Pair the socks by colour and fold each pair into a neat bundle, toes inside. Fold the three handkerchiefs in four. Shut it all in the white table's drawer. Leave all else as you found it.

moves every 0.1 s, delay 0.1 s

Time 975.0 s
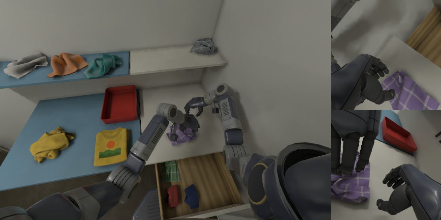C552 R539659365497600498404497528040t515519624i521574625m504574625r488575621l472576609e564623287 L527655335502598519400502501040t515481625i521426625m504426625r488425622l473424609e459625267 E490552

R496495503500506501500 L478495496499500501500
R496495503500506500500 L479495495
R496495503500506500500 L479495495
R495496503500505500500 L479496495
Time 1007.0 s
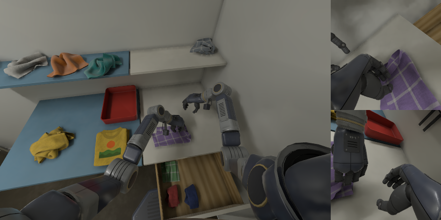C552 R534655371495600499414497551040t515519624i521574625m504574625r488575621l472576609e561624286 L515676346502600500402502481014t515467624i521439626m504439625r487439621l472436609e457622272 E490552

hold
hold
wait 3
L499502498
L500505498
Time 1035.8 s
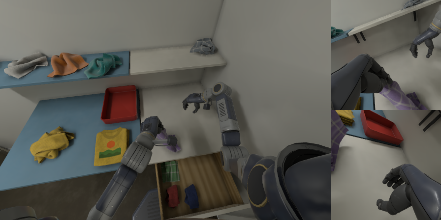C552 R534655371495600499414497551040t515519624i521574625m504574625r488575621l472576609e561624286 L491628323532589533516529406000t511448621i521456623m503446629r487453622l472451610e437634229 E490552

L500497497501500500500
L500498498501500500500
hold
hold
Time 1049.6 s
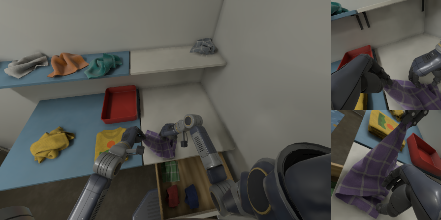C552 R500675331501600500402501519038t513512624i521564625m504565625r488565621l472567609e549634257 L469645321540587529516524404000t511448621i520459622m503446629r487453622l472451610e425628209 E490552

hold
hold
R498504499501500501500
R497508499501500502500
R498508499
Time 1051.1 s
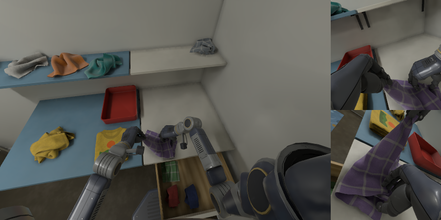C552 R499680331499600500402499519037t513513624i521564625m504565625r488565621l472567609e548634256 L469645321540587529516524404000t511448621i520459622m503446629r487453622l472451610e425628209 E490552

R499503499
R499503499
R499504499
hold
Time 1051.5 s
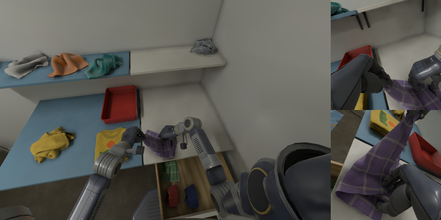C552 R498679325499600500402499519037t513513624i521564625m504565625r488565621l472567609e548634250 L468644315540587529516524404000t511448621i520459622m503446629r487453622l472451610e424628203 E490552

R500503499
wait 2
Rt499493500
Rt497487501
Rt496482500
Rt496483499
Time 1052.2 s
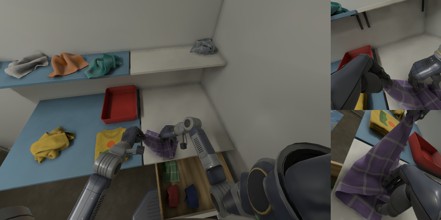C552 R498679325499600500402499519044t512505625i521564625m504565625r488565621l472567609e548634251 L468644315540587529516524404000t511448621i520459622m503446629r487453622l472451610e424628204 E490552

Rt497482496
Rt498486496
hold
hold
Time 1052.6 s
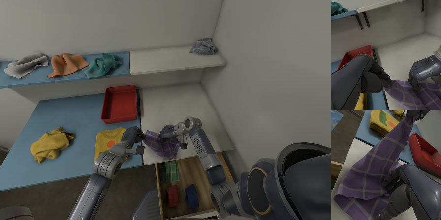C552 R498679325498600500402498519063t508486622i521564625m504565625r488565621l472567609e548634250 L468644315540587529516524404000t511448621i520459622m503446629r487453622l472451610e424628204 E490552

hold
hold
L500500499
R501503500500499500500 L501501500
R502503502500498500500 L502501501
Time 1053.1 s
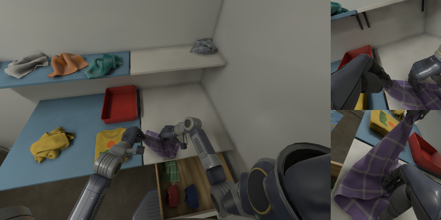C552 R498679325498600500402498518067t508482620i521563625m504565625r488565621l472567609e548634250 L468644315540587529516524404000t511448621i520459622m503446629r487453622l472451610e424628204 E490552

R504503503500498499500 L503501502
R505503504500498499500 L505501503
R506503505500497499500 L506501504
R506503506500496499500 L507502504
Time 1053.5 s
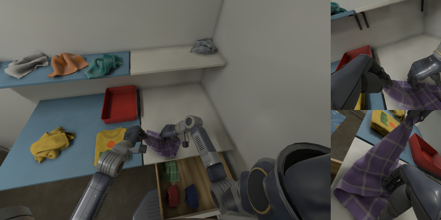C552 R500679327498600500401498515067t508482620i521564625m504565625r488565621l472567609e548634253 L471645317540587529516524404000t511448621i520459622m503446629r487453622l472451610e425628205 E490552

R507502507500496499500 L508502504
R508502508500496499500 L509502505
R508503508500496499500 L509502506
R508503508500495499500 L509502506
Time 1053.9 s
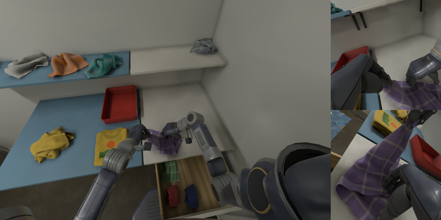C552 R503679330498600500400498508068t508482620i521564625m504565625r488565621l472567609e550633257 L475646319540587529516524404000t511448621i520459622m503446629r487453622l472451610e427630209 E490552

R508502508500495499500 L510502506
R508502509501495499500 L510502506
R508502509501495499500 L510502506
R508502508500495499500 L510502506
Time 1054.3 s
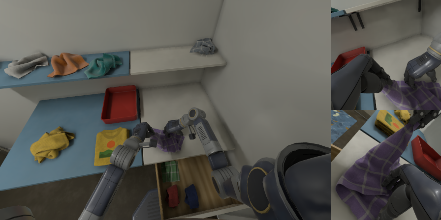C552 R506679334498600500400498501068t508482620i521564625m504565625r488565621l472567609e551632263 L479646322540587529516524404000t511448621i520459622m503446629r487453622l472451610e430631213 E490552

R508503508500495499500 L509502506
R507503507500495499500 L509502506
R507503507500496499500 L509502505
R506503506500497499500 L508501505
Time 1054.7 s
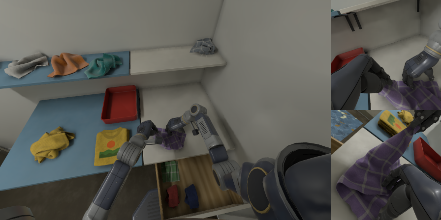C552 R509679338498600500400498493068t508482620i521564625m504565625r488565621l472567609e553630268 L484647326540587529516524404000t511448621i520459622m503446629r487453622l472451610e433633217 E490552

R506503505500497499500 L507502504
R505503504500497499500 L506502503
R504503504501497499500 L504501502
R503503502 L503500501
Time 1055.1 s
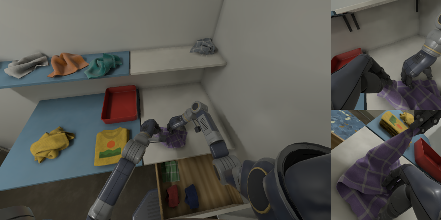C552 R511679341498600500401498489068t508482620i521565625m504565625r488565621l472567609e554629272 L487648328540587529516524404000t511448621i520459622m503446629r487453622l472451610e435633220 E490552

R502503501500499499500 L502500501
R501503500
hold
hold
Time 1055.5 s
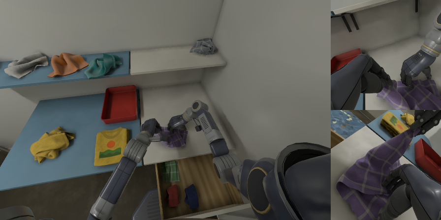C552 R512679341498600500401498487068t508482620i521565625m504565625r488565621l472567609e554628274 L488648328540587529516524404000t511448621i520459622m503446629r487453622l472451610e435633221 E490552

hold
R500500499
R500497499
R500493499
R499490498 L499500498
R499490498500502500500
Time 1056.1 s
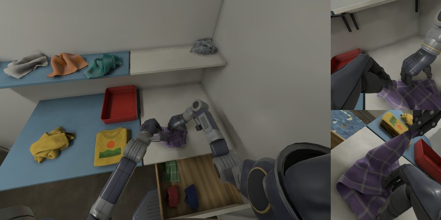C552 R513678347498600500401498487068t508482620i521564625m504565625r488565621l472567609e555629279 L488649334540587529516524404000t511448621i520459622m503446629r487453622l472451610e436634226 E490552

R499492499500503500500
hold
hold
Rt501505502i500503500
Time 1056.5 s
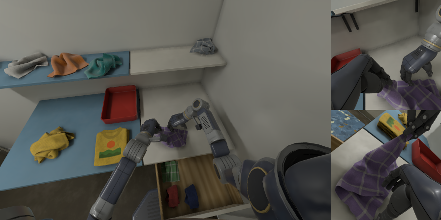C552 R513676347498600500401498490068t508482620i521564625m504565625r488565621l472567609e555629278 L488649334540587529516524404000t511448621i520459622m503446629r487453622l472451610e436634226 E490552

Rt503519504i500511500
Rt504525505i500517502
Rt506536504i500517501
Rt505536500i501518500
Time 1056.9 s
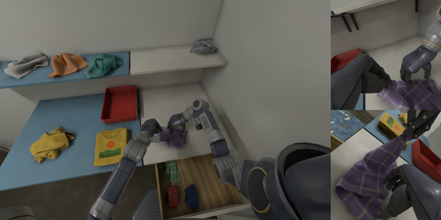C552 R513676347498600500401498490057t510498624i521574626m504565625r488565621l472567609e555629278 L488649334540587529516524404000t511448621i520459622m503446629r487453622l472451610e436634226 E490552

Ri501518498
Rt502514498i501518497
Ri501517496
Ri501517495
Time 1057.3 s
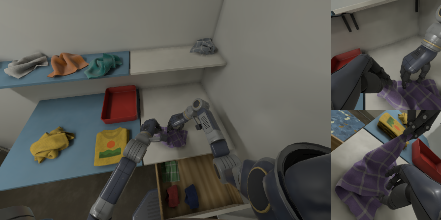C552 R513676347498600500401498490035t515533624i522600624m504565625r488565621l472567609e555629278 L488649334540587529516524404000t511448621i520459622m503446629r487453622l472451610e436634226 E490552

Ri501516494
Ri501513494
Ri501510495
R499499499
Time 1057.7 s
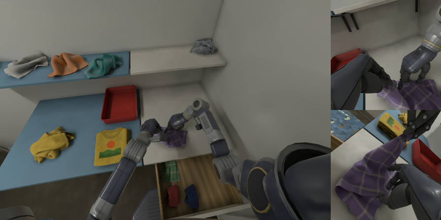C552 R513676347498600500401498490043t515534624i523617618m504565625r488565621l472567609e555629278 L488649334540587529516524404000t511448621i520459622m503446629r487453622l472451610e436634226 E490552

R498497499500502500500i500504498
R497495499500505500500
R496495499500507500500
R494496500501508499500
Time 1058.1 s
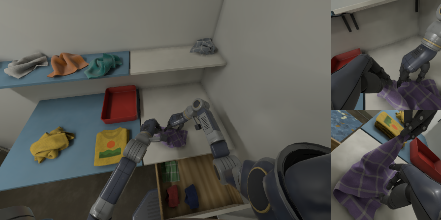C552 R512674347498600500400498495046t515534624i523625615m504565625r488565621l472567609e555629278 L488649334540587529516524404000t511448621i520459622m503446629r487453622l472451610e436634226 E490552

R492498501501508499500
R490500501500508500500
R490502501500508500500
R491503501500508500500
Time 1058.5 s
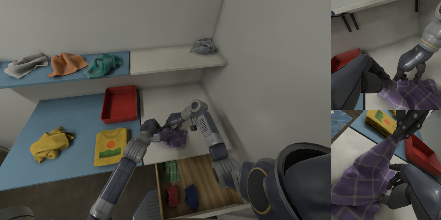C552 R509674348499600500400499506046t515534624i523625615m504565625r488565621l472567609e553630275 L488649334540587529516524404000t511448621i520459622m503446629r487453622l472451610e436634226 E490552

R494504500500506499500
R497505499501503499500
R499507499
R500508498500500500500
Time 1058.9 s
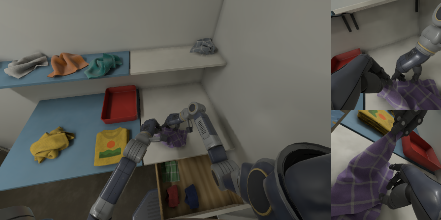C552 R507676348500600500401500515046t515534624i523625615m504565625r488565621l472567609e552631274 L488649334540587529516524404000t511448621i520459622m503446629r487453622l472451610e436634226 E490552

R501507499
R501505499
hold
hold
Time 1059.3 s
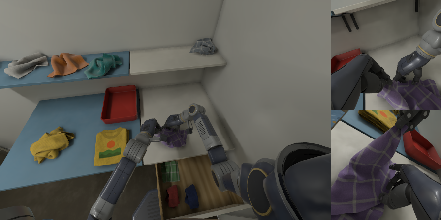C552 R507679348500600500401500515046t515534624i523625615m504565625r488565621l472567609e552631273 L488649334540587529516524404000t511448621i520459622m503446629r487453622l472451610e436634226 E490552

R499500498
hold
R499500499
R499501499
R499503499
R500504499
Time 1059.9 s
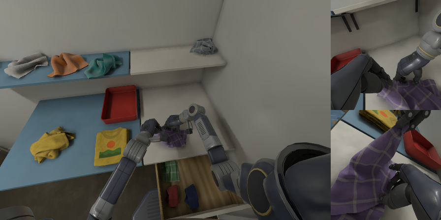C552 R507679348500600500401500515046t515534624i523625615m504565625r488565621l472567609e552631273 L488649334540587529516524404000t511448621i520459622m503446629r487453622l472451610e436634226 E490552

R500504499
hold
hold
hold
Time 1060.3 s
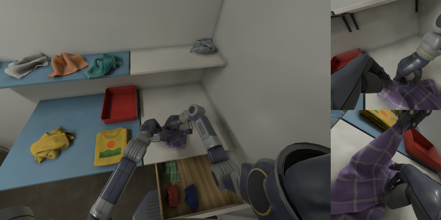C552 R507679343500600501401500515046t516534624i523625615m504565625r488565621l472567609e551630268 L488648328540587529516524404000t511448621i520459622m503446629r487453622l472451610e435633221 E490552

R499504498
hold
hold
Rt498482500
Rt496474500
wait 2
